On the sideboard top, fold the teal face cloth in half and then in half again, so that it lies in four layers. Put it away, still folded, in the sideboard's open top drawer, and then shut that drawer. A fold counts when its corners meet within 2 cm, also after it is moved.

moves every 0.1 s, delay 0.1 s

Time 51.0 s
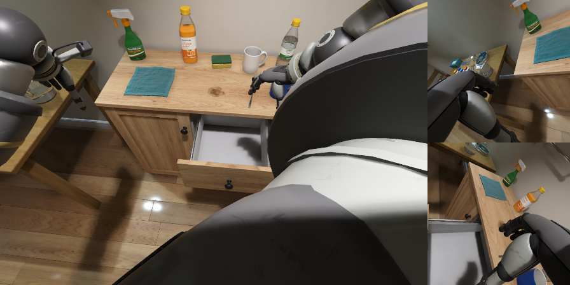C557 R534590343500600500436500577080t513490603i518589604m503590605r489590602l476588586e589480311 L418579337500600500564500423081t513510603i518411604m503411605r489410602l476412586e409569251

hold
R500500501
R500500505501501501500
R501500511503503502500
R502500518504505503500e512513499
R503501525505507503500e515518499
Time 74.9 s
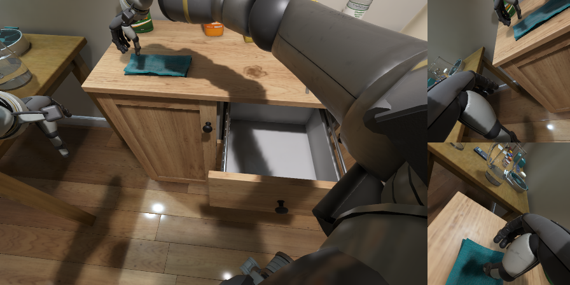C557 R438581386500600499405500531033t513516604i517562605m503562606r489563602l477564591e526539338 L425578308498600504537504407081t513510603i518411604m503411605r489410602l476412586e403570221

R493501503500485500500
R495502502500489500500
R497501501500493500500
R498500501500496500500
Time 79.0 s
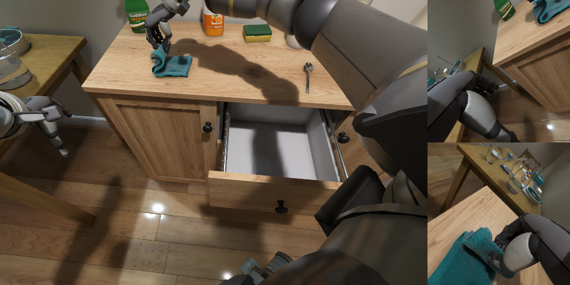C557 R464580386500600500400500506004t513532603i517549605m503549605r489545602l477546592e547540340 L425578308498600504537504407081t513510603i518411604m503411605r489410602l476412586e403570221

R510514499i500492498
R506509500t501511496m500495498r500499500l500499500
hold
Ri499492497r500499500l500499500
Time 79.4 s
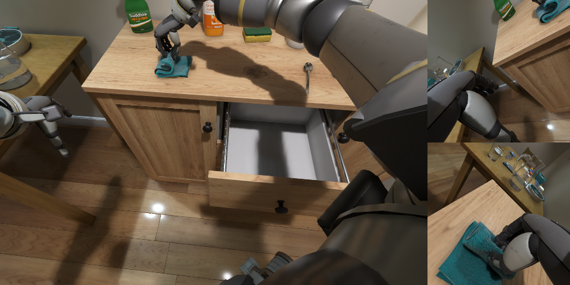C557 R468585385500600500400500506004t514531603i518548605m503549605r489544602l477545592e552543339 L425578308498600504537504407081t513510603i518411604m503411605r489410602l476412586e403570221

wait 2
R500502498t501512496
R501503496
R503502497t500505498i500497499m500500499r500504501l499505501
R504500499t500494500i501507500m500508500r500511500l499513501
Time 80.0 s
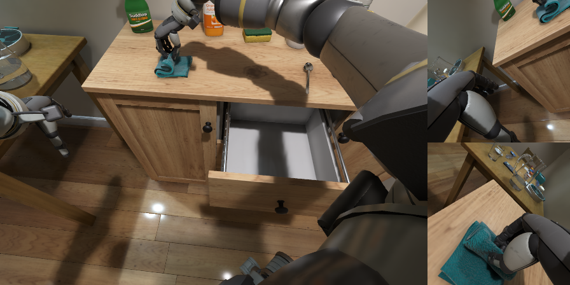C557 R468586385500600500400500506004t513532603i517548605m503548605r489543602l477544592e553543339 L425578308498600504537504407081t513510603i518411604m503411605r489410602l476412586e403570221

R505499499t499486501i501513500m500513500r500515500l500514500
R505499499t499485501i501513500m501513500r500516500l500513500
R504499500i500509500m501508500r500509500l501508499
R504498500t500495500i500503500m500503500r500505500l501506499
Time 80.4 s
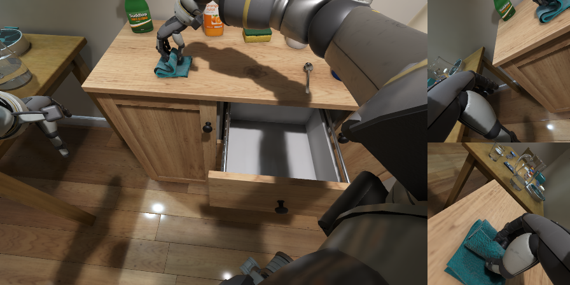C557 R470586384500600500400500506026t512521604i518559605m503560605r489557603l476558592e555543338 L425578308498600504537504407081t513510603i518411604m503411605r489410602l476412586e403570221

R504493500
R503486500r500502500
R499480501500500499500t500497500i500503500m500503500r500504500l500504500
R494479501500500497500
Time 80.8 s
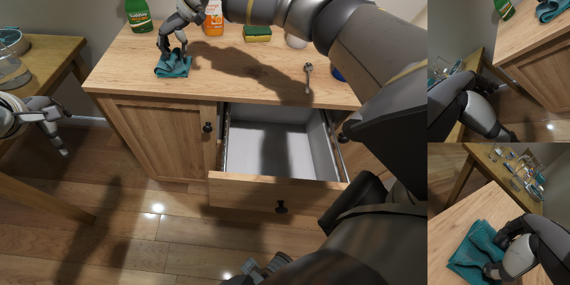C557 R471582384500600500400500506034t512516604i518562605m503563605r489562603l477564591e557542338 L425578308498600504537504407081t513510603i518411604m503411605r489410602l476412586e403570221

R489486502500500493500m500502500
R487495503499500490500
R488500503499500492500
R492501502500500495500
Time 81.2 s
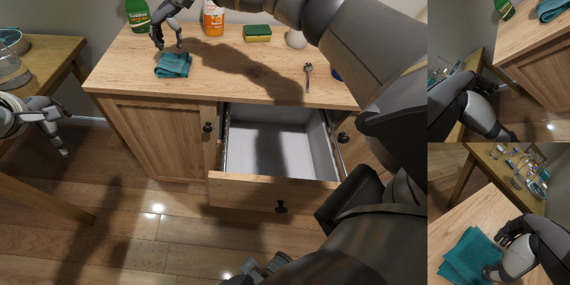C557 R468577385509600499401509506039t512513604i518565605m503565605r489566603l477568591e549538340 L425578308498600504537504407081t513510603i518411604m503411605r489410602l476412586e403570221

hold
hold
hold
hold
hold
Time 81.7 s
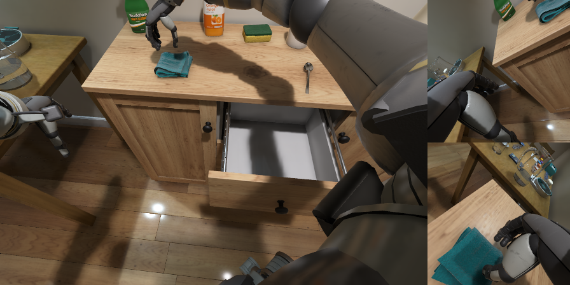C557 R466577385514599499401514506039t512513604i518565605m503565605r489566603l477568591e545537340 L425578308498600504537504407081t513510603i518411604m503411605r489410602l476412586e403570221

R498504499
R495510499
R492519498500501500500
R490525497500502500500e494507499
R491524497
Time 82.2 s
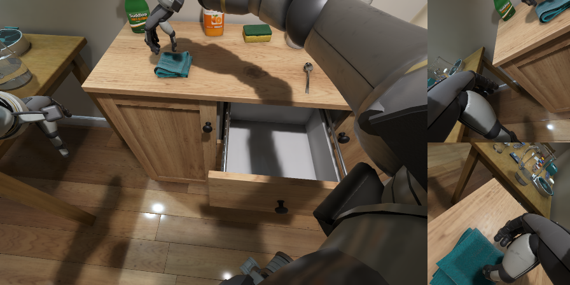C557 R464581385514599499401514507039t512513604i518565605m503565605r489566603l477568591e543539340 L425578308498600504537504407081t513510603i518411604m503411605r489410602l476412586e403570221

R493520498500501500500
R497515499
R500510499
R502504500
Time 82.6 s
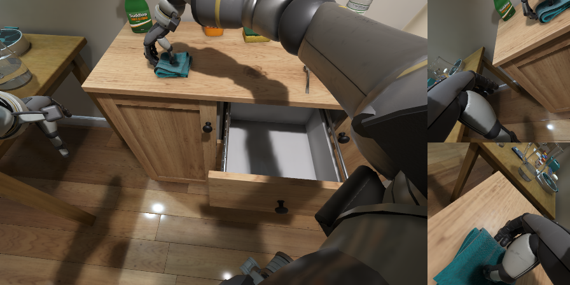C557 R461590384514599499401514508039t512513604i518565605m503565605r489566603l477568591e541542339 L425578308498600504537504407081t513510603i518411604m503411605r489410602l476412586e403570221

R505502500
R506501501
R507501501
R506500501t501499501
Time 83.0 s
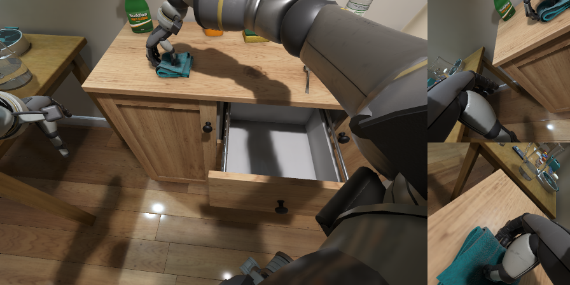C557 R463591384514599499401514508039t512514604i518565605m503565605r489566603l477568591e542543339 L425578308498600504537504407081t513510603i518411604m503411605r489410602l476412586e403570221

R506500501
hold
hold
R500501500
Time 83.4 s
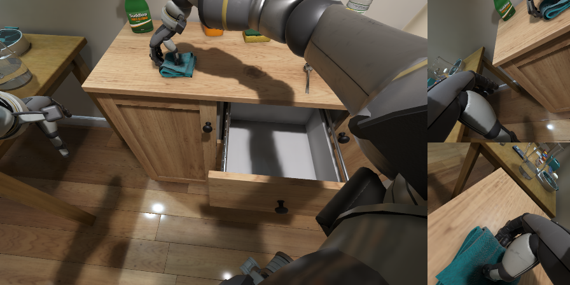C557 R465591384514599499401514508039t513514605i518565605m503565605r489566603l477568591e544543339 L425578308498600504537504407081t513510603i518411604m503411605r489410602l476412586e403570221

Rt500498500
R500500500
R500494500
R501488499t500502500i500498500m500499500r500498500l500497500
R507481496500500501500i500499500r500496500l500496500
R514479492500499503500t500509499i500496500m500498500r500494500l500495500
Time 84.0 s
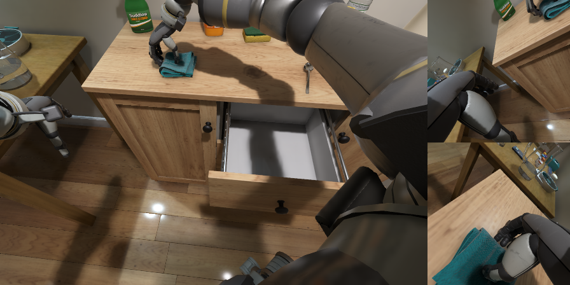C557 R465588384514599499401514508039t513513605i518565605m503565605r489566603l477567591e545542339 L425578308498600504537504407081t513510603i518411604m503411605r489410602l476412586e403570221

R524486486500499505500t501514497i500493499m500496499l500496500
R531497482500499505500t499500500i500499500m500499500r500501500l500501500
R526510485500499504500t500496500i500501500m500499500e536501493
R514517492t499493501
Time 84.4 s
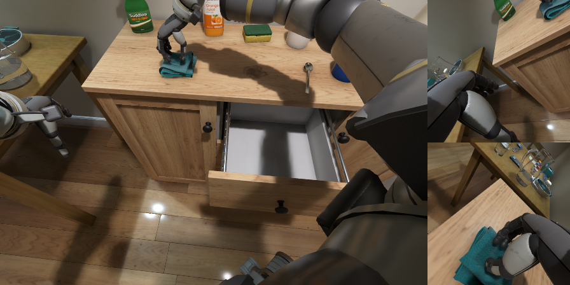C557 R474583379508600499401508507025t513523603i518560605m503562604r489560603l477562591e560541338 L425578308498600504537504407081t513510603i518411604m503411605r489410602l476412586e403570221

R505518497500499501500
R501513499
R500506500
hold
